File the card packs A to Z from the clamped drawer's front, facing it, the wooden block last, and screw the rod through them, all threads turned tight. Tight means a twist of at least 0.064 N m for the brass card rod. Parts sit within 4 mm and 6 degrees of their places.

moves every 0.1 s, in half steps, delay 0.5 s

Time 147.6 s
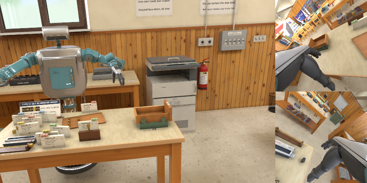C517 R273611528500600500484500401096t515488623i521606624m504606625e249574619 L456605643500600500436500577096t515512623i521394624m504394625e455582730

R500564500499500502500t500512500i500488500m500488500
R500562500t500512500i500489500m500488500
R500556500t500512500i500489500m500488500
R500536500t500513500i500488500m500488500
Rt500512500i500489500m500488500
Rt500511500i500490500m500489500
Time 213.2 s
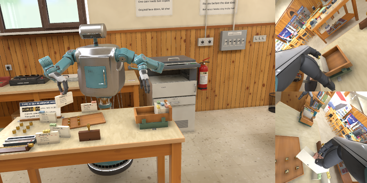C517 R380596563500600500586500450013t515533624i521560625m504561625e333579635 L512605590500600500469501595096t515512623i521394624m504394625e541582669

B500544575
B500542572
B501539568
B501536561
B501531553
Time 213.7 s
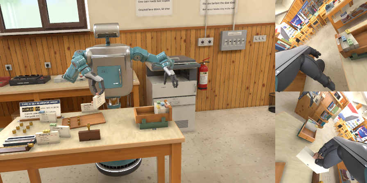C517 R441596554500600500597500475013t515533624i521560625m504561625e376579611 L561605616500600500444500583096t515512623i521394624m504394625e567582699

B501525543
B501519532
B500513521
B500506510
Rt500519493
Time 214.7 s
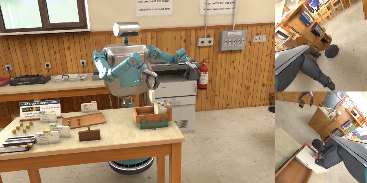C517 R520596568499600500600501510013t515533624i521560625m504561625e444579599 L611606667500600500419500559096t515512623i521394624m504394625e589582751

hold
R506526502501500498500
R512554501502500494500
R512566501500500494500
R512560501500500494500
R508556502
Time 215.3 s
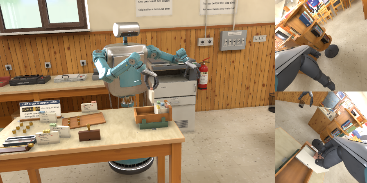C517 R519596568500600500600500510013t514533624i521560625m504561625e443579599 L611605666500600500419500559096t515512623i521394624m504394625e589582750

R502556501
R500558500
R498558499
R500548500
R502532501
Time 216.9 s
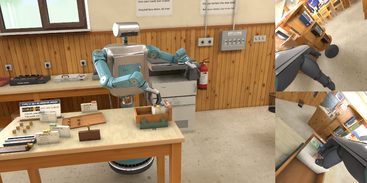C517 R523626568504600500599496510015t515531624i521561626m504561625e442593605 L611605667500600500419500559096t515512623i521394624m504394625e589582750

R500498500t500498500i500503500m500503500
R500488500t500494500i500506500m500506500
R500474500
R500456500
R500446500
R500462500
hold
R500498500
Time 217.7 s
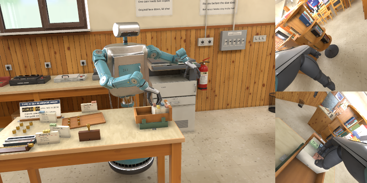C517 R523625568504600500599496510021t514529624i521565626m504566625e443592605 L611605666500600500419500559096t515512623i521394624m504394625e589582750

Rt501500500
hold
Rt500499500i500502500m500499499
Rt500491502i499511502m500491494
Rt500478502i497524502m501478478
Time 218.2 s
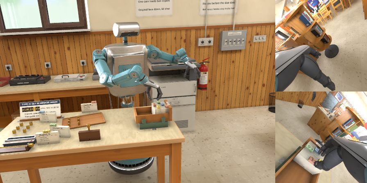C517 R523616568504600500599496510029t514525624i521569626m504569625e443589603 L611605666500600500419500559096t515512623i521394624m504394625e589582750

Rt500469500i495530499m502477462
Rt500471497i495526496m502485461
Rm501496474
Rm500498489
Rm500499494
Rm500500495
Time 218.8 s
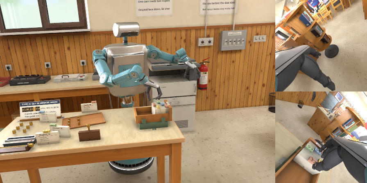C517 R523615568504600500599496510043t515512627i519586628m504553612e443589603 L611605667500600500419500559096t515512623i521394624m504394625e589582750

R483500495500506500500t500505501i500494501
R451502489501518498500t500511501i500488501
R422502483501528496500t500513501i500487501
R406500481501534496500t500513500
R400500480502536499500t500512500i500492499
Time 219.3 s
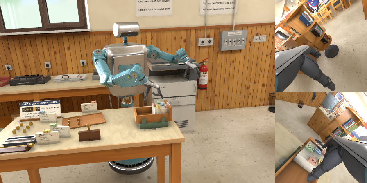C517 R523615568504600500599496510071t515488623i515604624m506543577e443589603 L611605667500600500419500559096t515512623i521394624m504394625e589582750

R396502480502538499500t500504500i500501500
R394502480503538497500t500506500i500494500
R393500482501538496500t500502500i500498500
R394500484501538498500t500504500
R396500487502538499500t500504500i500496500
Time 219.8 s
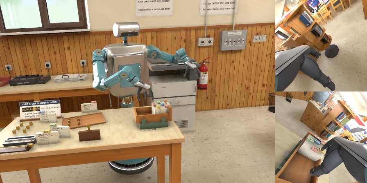C517 R504616564507600500599493485047t515505624i515589626m506544574e425598604 L611605666500600500419500559096t515512623i521394624m504394625e589582750

R396500487502536499500t500504500i500496500
R393500488501536498500t501512499i501488499m500500497
R392502492501538496500t500499500i500500499m500499500
R393500496503538497500t500498500i500501500
R395500499502538499500m500500502
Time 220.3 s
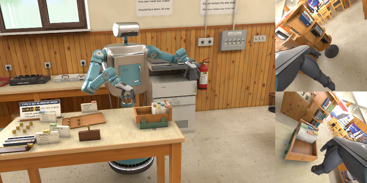C517 R476616560509600498587491452039t515510624i515584626m506544574e402604611 L611605667500600500419500559096t515512623i521394624m504394625e589582750

R395500499501538498500e441500551
R394502501501538498500e446502554
R394500503502538499500e450500555
R395500507502538499500
R394500509501538498500
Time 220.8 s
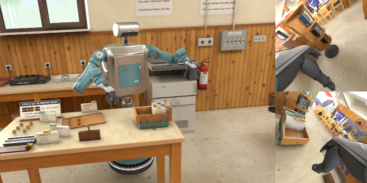C517 R451616558511599496569490428034t515513624i515580625m506543574e386605620 L611605667500600500419500559096t515512623i521394624m504394625e589582750

R395502513501538498500
R394500515502538499500
R396502518503538497500
R395500520503538497500
R396502524502538499500
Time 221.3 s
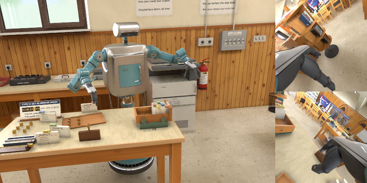C517 R421616559512599493536489407035t515512624i515581625m506544574e370605638 L611605666500600500419500559096t515512623i521394624m504394625e589582750

R398500527501538498500
R399502529501538498500
R399502531502538499500
R400502533502538499500
R401500538502538499500
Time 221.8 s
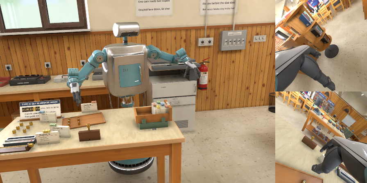C517 R393616564512599490502490401035t515512624i515581625m506544574e366607652 L611605667500600500419500559096t515512623i521394624m504394625e589582750

R402500542502538499500
R404500543501538498500
R405502545501538498500
R406502550503538497500
R408500552503538497500
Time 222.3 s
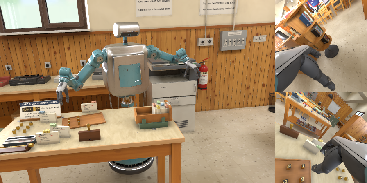C517 R369616571511599487472491404035t515512624i515581625m506544574e366609661 L611605666500600500419500559096t515512623i521394624m504394625e589582750

R409500554502538499500
R410500557502538499500
R412500559501538498500
R414500560501540498500
R417500563502540499500
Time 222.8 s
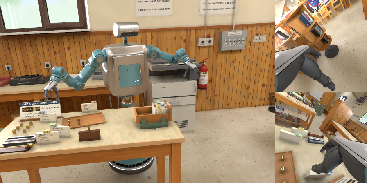C517 R342616585509598485438494422035t515512624i515581625m506544574e368610670 L611605667500600500419500559096t515512623i521394624m504394625e589582750

R418500567503538497500
R417500569501538496500
R419500570501538498500
R423500571502538499500
R434516561502534499500
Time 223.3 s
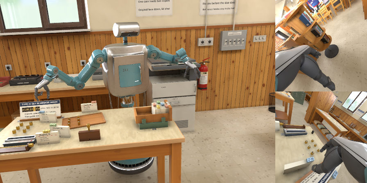C517 R321616599507598483417496445035t515512624i515581625m506544574e368609673 L611605667500600500419500559096t515512623i521394624m504394625e589582750

R451542545502528499500
R470560527502518501500
R487564511
R497548503
R501524498
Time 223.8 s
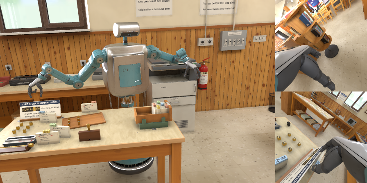C517 R300616617504598483403500476035t515512624i515581625m506544574e365607675 L611605667500600500419500559096t515512623i521394624m504394625e589582750

hold
hold
hold
R502518499t500504500i500498500
R503536497500502500500t500508500i500494500m500500498e511508505
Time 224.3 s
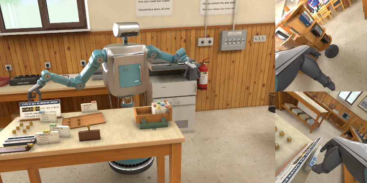C517 R294629622503599484401500486035t515512624i515581625m506544574e369610677 L611605667500600500419500559096t515512623i521394624m504394625e589582750

R503540495t500503500i500498500m501500500
R501532496t500499500
R501518498t500497500i500502500m500500501
R501506498
hold
R500500500t500503500i500497500
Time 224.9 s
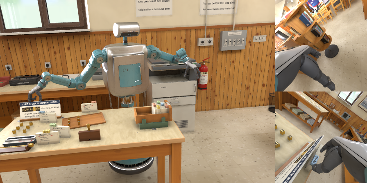C517 R295634621502599483401500487029t515517624i515578626m506544574e371611677 L611605666500600500419500559096t515512623i521394624m504394625e589582750

Rt500506500i500495500
hold
Rt500505500i500495500
Rt500504500i500495500
Rt500504500i500495500
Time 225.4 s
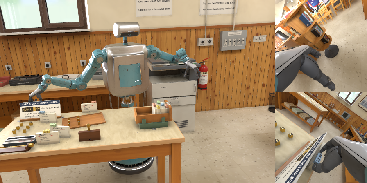C517 R295638621502599483401500487031t515515624i515578626m506544574e372612677 L611605667500600500419500559096t515512623i521394624m504394625e589582750

Rt500499500i500494500
Rt500503499i500496499
Rt501509498i501491498m500500498
Rt501517496i501487496m500500497
Rt501517496i501486496m500500497
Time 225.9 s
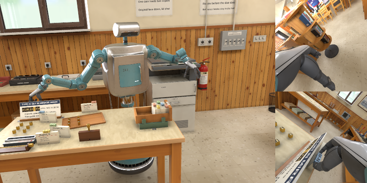C517 R295638621502599483401500487022t515521625i516571626m506544574e372612677 L611605667500600500419500559096t515512623i521394624m504394625e589582750

Rt501517496i501485496m500500497
Rm500500497
Rm500500497
Rt501516497m500500497
hold
R499494502m500500497
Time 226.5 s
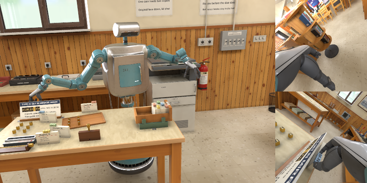C517 R295638621502599483401500487020t515522624i515569625m506544571e372612677 L611605667500600500419500559096t515512623i521394624m504394625e589582750

R499482502
R498466506i503485496m500500497
R499452512
R498440516
R498430514m500501498
R499420510
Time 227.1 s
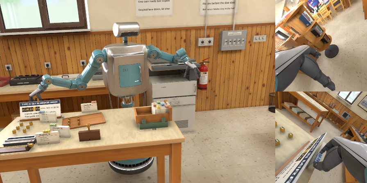C517 R295638621502599483401500487020t515522624i514569625m506544567e371612677 L611605666500600500419500559096t515512623i521394624m504394625e589582750

R499410504
R500404500
R500400500
R513410489500492500500
R535434468500478500500e478472490
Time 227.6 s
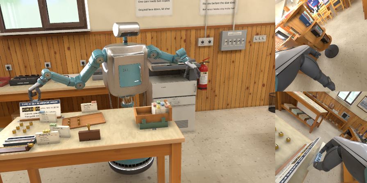C517 R295625624502599483401500487020t515522624i516570625m506544564e368609678 L611605667500600500419500559096t515512623i521394624m504394625e589582750

R554464452500468500500
R564486445500466500500
R571498442500464500500
R573500443500464500500
R576498448500464500500
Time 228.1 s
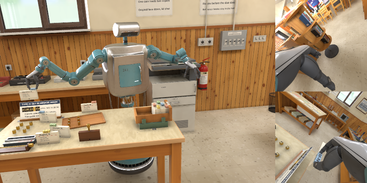C517 R296599623503599483401500483020t515522624i516570625m506545562e358598674 L611605667500600500419500559096t515512623i521394624m504394625e589582750

R577498450498464499500e499500502
R579498453498462499500e493490511
R580500455500462500500e495494505
R582500458500464500500e497496495
R583498460499464498500e491488502
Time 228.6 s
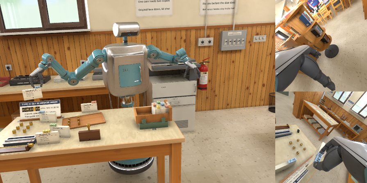C517 R312596610507599485410500456020t515522624i516570625m506545562e358599671 L611605666500600500419500559096t515512623i521394624m504394625e589582750

R586498463499464498500e489486501
R587500467500464500500e494492492
R584500471500464500500e498498485
R581498474498466499500e498498483
R561498481499474498500
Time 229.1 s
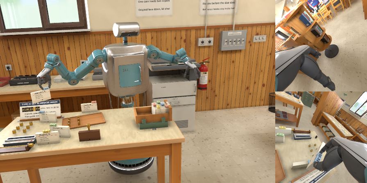C517 R335596597512599489432500427020t515522624i516570625m506545562e357597672 L611605666500600500419500559096t515512623i521394624m504394625e589582750

R531500492
R507500498
hold
hold
hold
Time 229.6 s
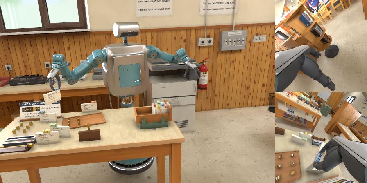C517 R357596589515599492457499409020t515522624i516570625m506545562e356596669 L611605666500600500419500559096t515512623i521394624m504394625e589582750

hold
B501502502
B503509507
B506519515
B509529524
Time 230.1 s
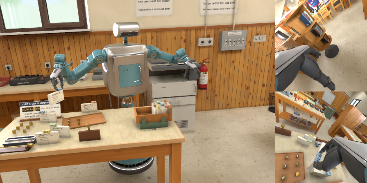C517 R359596588516599493460500408020t515522624i516570625m506545562e356596668 L611605666500600500419500559096t515512623i521394624m504394625e589582750

B512538531
B514546537
B516552543
B517558547
B517562550
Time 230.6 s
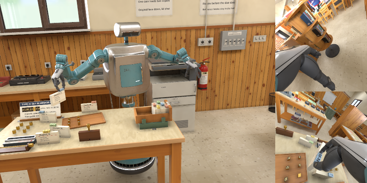C517 R365596586516598493462500407020t515522624i516570625m506545562e361596666 L615605670501600500418501557096t515512623i521394624m504394625e592582753

B518563551
B518563552
B518563551
B517560549
B516556545
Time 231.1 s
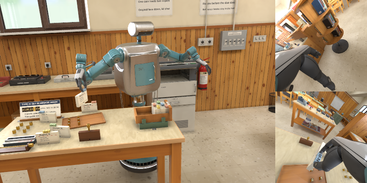C517 R411596575517598496476500403020t515522624i516570625m506545562e394596654 L645605695501600500410501545096t515512623i521394624m504394625e609582775

B515550541
B513542535
B510534528
B508525521
B505516513
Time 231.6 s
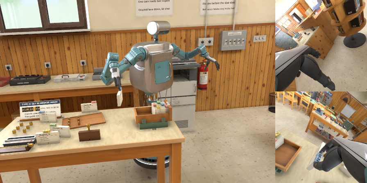C517 R472596573517599499496500400020t515522624i516570625m506545562e440596646 L679606736500600500404500526096t515512623i521394624m504394625e628582807

B502506505
hold
hold
R502528499 B500501500
R509552498498502499500
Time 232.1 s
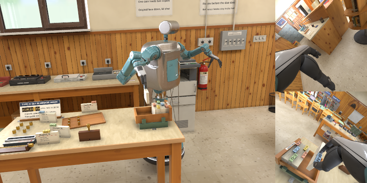C517 R511596577517599501508500400020t515522624i516570625m506545562e470596646 L696606765500600500401500514096t515512623i521394624m504394625e636582828

R509564498
R505562495498502499500
R503560497
R502556501
R502556501t502516496
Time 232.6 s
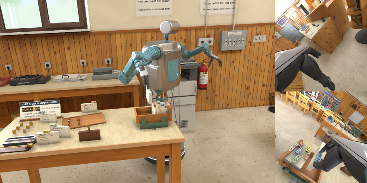C517 R514600577517598501509500400020t515522624i516570625m506545562e473598649 L696605767500600500401500513096t515512623i521394624m504394625e637582830

R500556500
R500546500
R500534500
R504520501
R508510500
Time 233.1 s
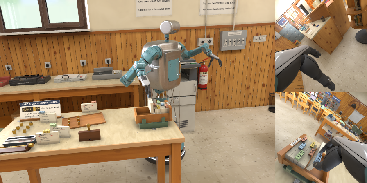C517 R515614577518598500508499400020t515522624i516570625m506545562e474604656 L697605767500600500401500513096t515512623i521394624m504394625e637582830

hold
hold
hold
R492500498502498494500
R486498498501496490500
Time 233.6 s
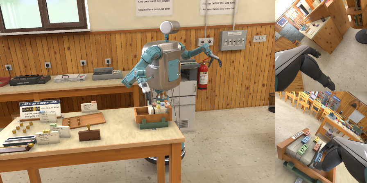C517 R516625577517598500508499400020t515522624i516570625m506545562e476607661 L697605767500600500401500513096t515512623i521394624m504394625e637582830

R494498500500496492500
R508498500
R514500502499500502500
R510502501498500506500
R504502501
